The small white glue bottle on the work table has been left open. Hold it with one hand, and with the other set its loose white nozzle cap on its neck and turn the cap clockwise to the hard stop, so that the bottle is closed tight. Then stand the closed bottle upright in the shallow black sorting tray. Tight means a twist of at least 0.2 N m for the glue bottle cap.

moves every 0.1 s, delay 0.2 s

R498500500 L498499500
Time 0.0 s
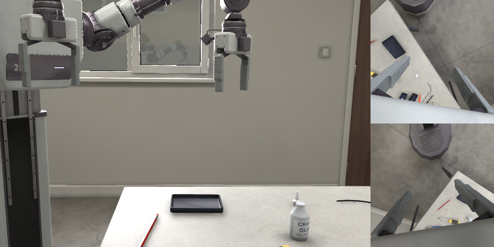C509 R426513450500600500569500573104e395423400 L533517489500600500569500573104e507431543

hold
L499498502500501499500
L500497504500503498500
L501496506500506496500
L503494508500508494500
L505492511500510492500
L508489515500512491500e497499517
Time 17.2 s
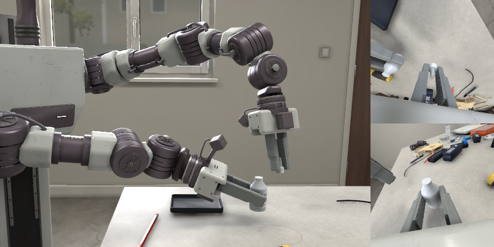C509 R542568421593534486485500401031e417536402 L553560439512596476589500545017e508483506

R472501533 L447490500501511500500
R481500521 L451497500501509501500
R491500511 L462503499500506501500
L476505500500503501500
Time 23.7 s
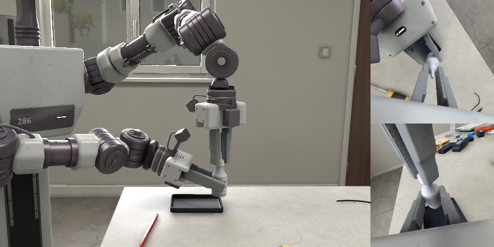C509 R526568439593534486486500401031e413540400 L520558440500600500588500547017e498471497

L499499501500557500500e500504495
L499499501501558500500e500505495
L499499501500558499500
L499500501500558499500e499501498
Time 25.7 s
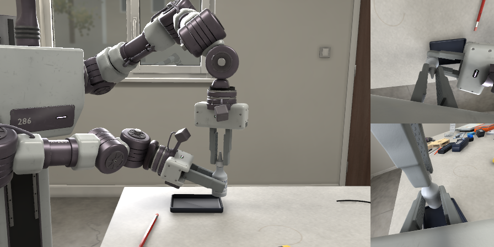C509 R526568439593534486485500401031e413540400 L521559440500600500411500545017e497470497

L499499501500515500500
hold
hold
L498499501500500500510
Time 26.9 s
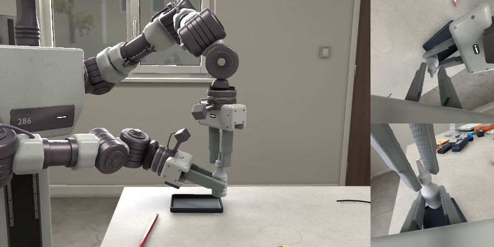C509 R526568439593534486485500401031e413540400 L521558440500600500436500577027e498471497

L499500501500444500500e500505496
L499500501500445500500
L498499500500445500500e499503496
L499499501500445500500e497498496
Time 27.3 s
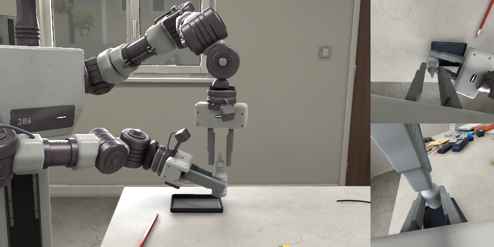C509 R526568439593534486485500401031e413540400 L521559440500600500401500512027e499473497

L498499501500444500500
L498499501500444500500e499502497
L499500500500444500500
L499498500500444500500e498501496
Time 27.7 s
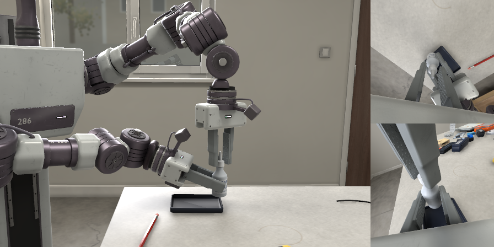C509 R526568439593534486485500401031e413540400 L520558440500600500421500439027e499474497

L498499501500445500500e499501497
L498499501500444500500e498500497
L498499501500444500500e498501496
L499499500500445500500e498502496
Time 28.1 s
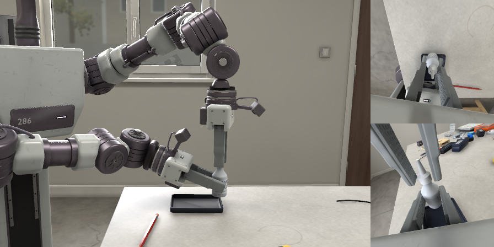C509 R526568439593534486485500401031e413540400 L521559440500600500486500401027e499474497

R499499500 L499499500500444500500e499503496
L499500501500444500500e499503496
L499499501500445500500e500503497
L499499501500445500500e499502497
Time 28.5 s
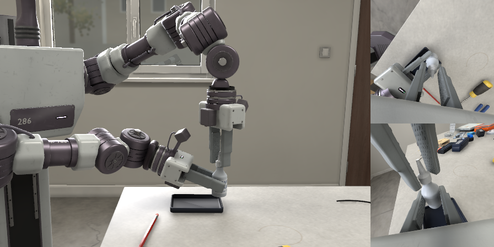C509 R526568439593534486485500401031e413540400 L520559440500600500561500421027e499474496

L498499500500444500500e498501497
L498499500500444500500e499503498
L498499500500445500500e499502497
L499500501500445500500e499502497
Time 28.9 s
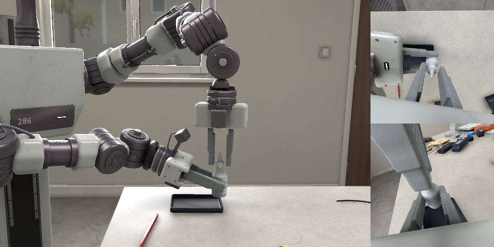C509 R526568439593534486485500401031e413540400 L521559440500600500599500486027e499474496

L499499501500444500500
L499499501500448500500e501507496
L498500501500466500500
L498500501500486500500
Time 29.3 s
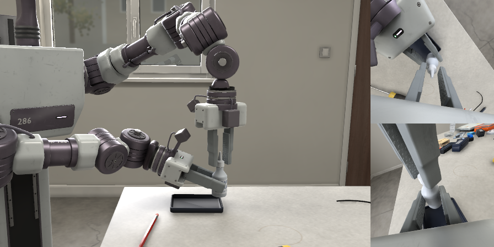C509 R526568439593534486485500401031e413540400 L521558440500600500580500560027e499474496

hold
L499499501500500500472
hold
hold
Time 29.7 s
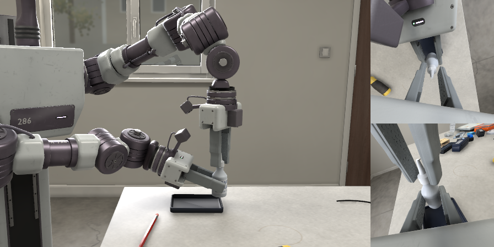C509 R526568439593534486485500401031e413540400 L520559440500600500558500581027e500475497

L498499500
hold
hold
L499499501500504500500
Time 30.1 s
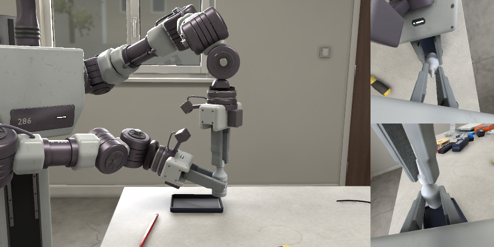C509 R526568439593534486486500401031e413540400 L520559440500600500558500581018e500475496

L499499501500522500500
L499499501500541499500
L498499501500553499500
L498498501500555500500e492490496
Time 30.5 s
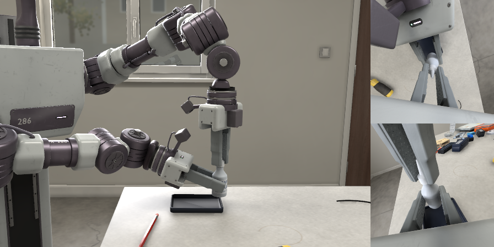C509 R526568439593534486485500401031e413540400 L521559440500600500567500574017e500475496

L499498501500556500500
L499498501500556499500e496496496
L499499501500556499500e500503496
L499499501500555500500
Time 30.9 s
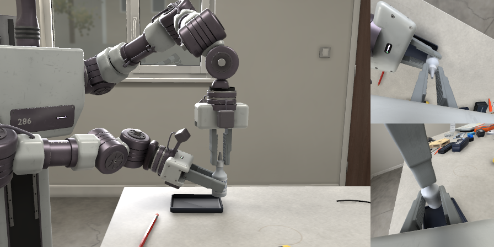C509 R526568439593534486486500401031e413540400 L520559440500600499600500508017e497470497

L499499501500556500500e499502496
L498499501500556499500e500503496
L498499501500556499500e500504496
L499499501500555499500e499503495
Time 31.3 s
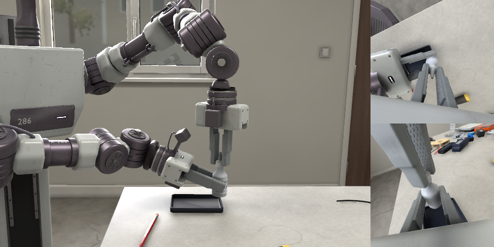C509 R526568439593534486485500401031e413540400 L521559440500600499576500435017e497470497

L499499500501555500500e498503496
L499498500501556500500e499504495
L498499501500556499500
L498499501500555499500e499501498
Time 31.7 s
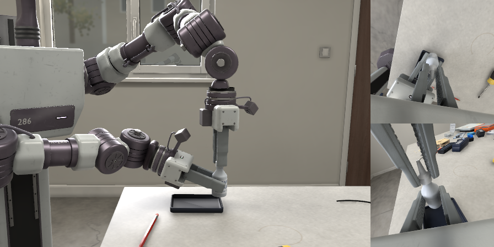C509 R526568439593534486485500401031e413540400 L521559440500600500509500400017e497471496

L499499502500555500500e500504497
L499499501500556500500
L499499501500557500500e499501496
L499498501500556499500e500503496
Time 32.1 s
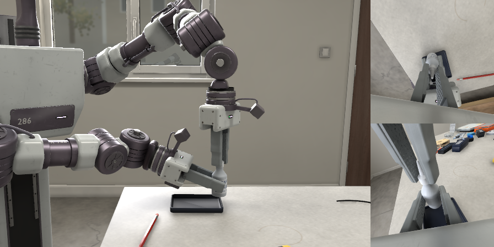C509 R526568439593534486485500401031e413540400 L520559440500600500436500423017e498471496

L499499501500557499500
L499499501500556499500e499502496
L498498500500557499500e500504495
L498499500500557500500e500505495
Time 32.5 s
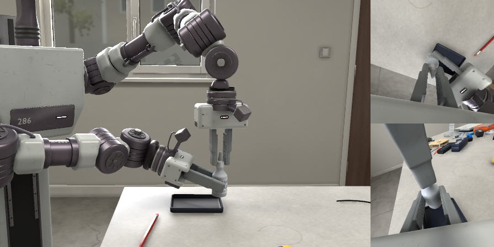C509 R526568439593534485485500401031e413540400 L520559440500600499401500490018e498470497

L498499500501556500500e498502495
L498499501501553500500e498502496
L498499500500536500500
hold
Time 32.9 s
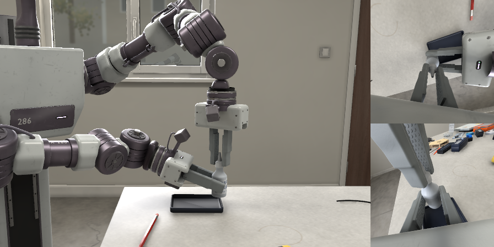C509 R526568439593534486485500401031e413540400 L521559440500600500422500563018e498471497

hold
R499499501500498500500
hold
R499499500
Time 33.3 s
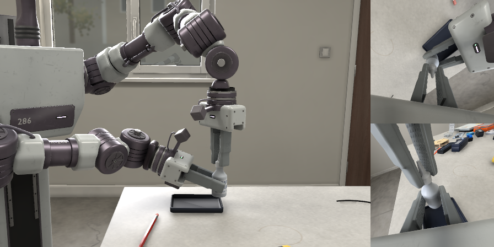C509 R526568439593534486485500401031e413540400 L521559440500600500445500583017e497471496

hold
L498499501500501500522
hold
hold
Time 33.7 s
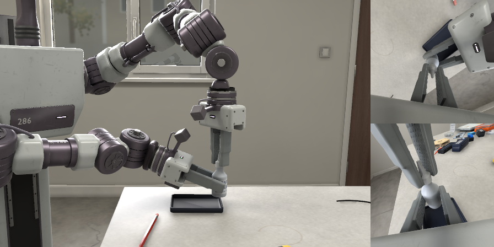C509 R526568439593534487486500401031e412540400 L521559440500600500445500583017e497471496

hold
hold
hold
L499494500
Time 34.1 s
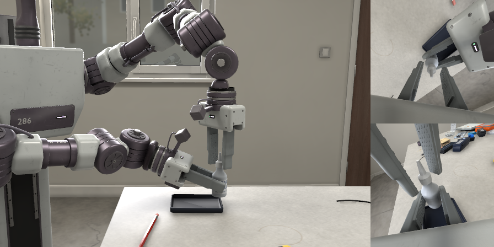C509 R526568439593534487486500401031e412540400 L520559440500600500445500584039e497470496

L499486500
R499499501500501500500 L499473503
L499459508
R496498501 L501457520
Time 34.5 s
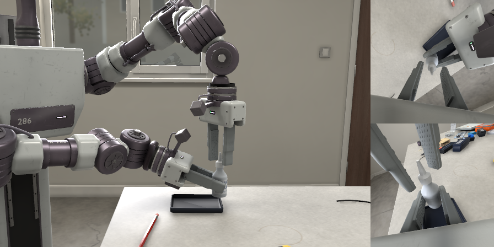C509 R526568439593534487486500401031e412540400 L520556440500600500445500584039e497469496

R491498500 L504470536
R483499500 L505484543
R474500501 L504492536
R471503502 L501495521
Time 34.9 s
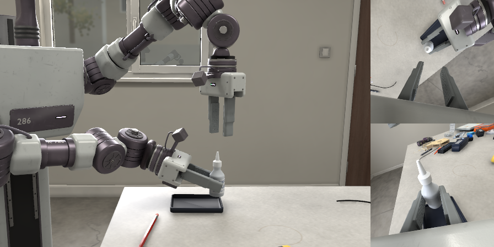C509 R524568439593534486486500401031e412540399 L522542450500600500445501584039e495460504

R475509500 L499498508
R484513499
R493512500
R498508500
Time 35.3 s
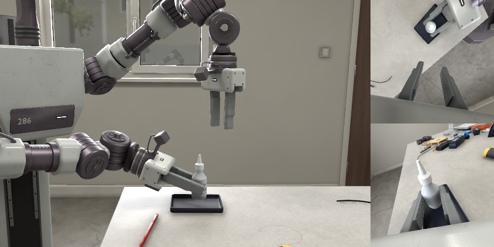C509 R514571440593534486486500401031e406541395 L523540457500600499445500584039e498458514

R499504501
hold
hold
hold
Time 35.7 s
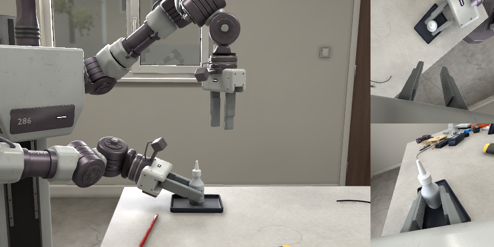C509 R513574440593534486486500401031e405542395 L523540457500600500445500584039e498458514

R499500500500500500524
hold
hold
hold
hold
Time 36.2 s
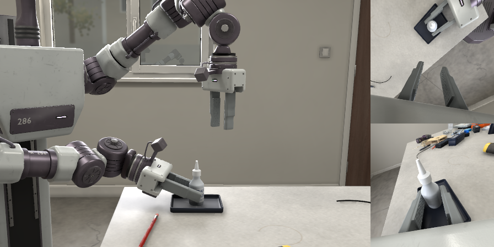C509 R513574440593534486486500401038e405542395 L523540457500600500445500584039e498458514

hold
R495498501
R489497502
R479491503
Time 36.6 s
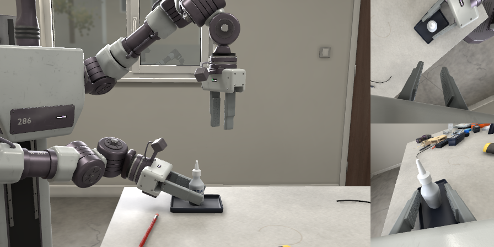C509 R513574440593534486486500401055e405542395 L523540457500600500445500584039e497458514

R468484505
R462476506
R462471505
R469471504
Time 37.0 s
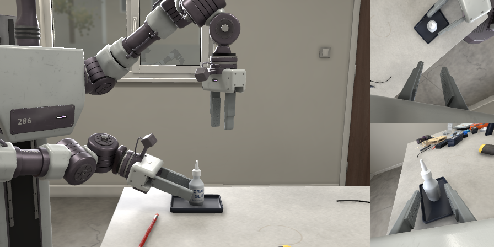C509 R506571441593534487486500401055e402540392 L523540457500600500445500584039e498458514

R479478503
R488487503
R494495501
hold
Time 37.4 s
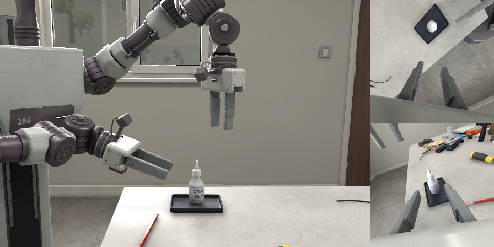C509 R493560442593534487486500401055e397537388 L523540457500600500445500584039e498458514

L499499501
hold
hold
hold
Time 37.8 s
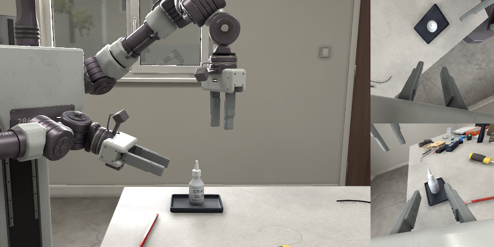C509 R492559442593534486486500401055e396538388 L523540457500600500445500584039e498458513

hold
R499500501e502496500
R499501502e503496500
Re502497500
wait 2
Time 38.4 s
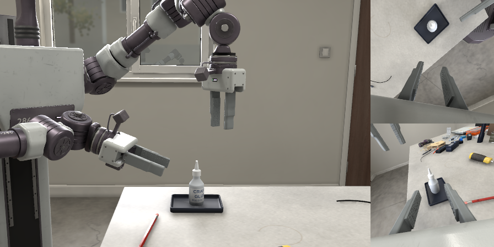C509 R492559443593534486486500401055e397536388 L523540457500600500445500584039e498458514

hold
hold
hold
hold
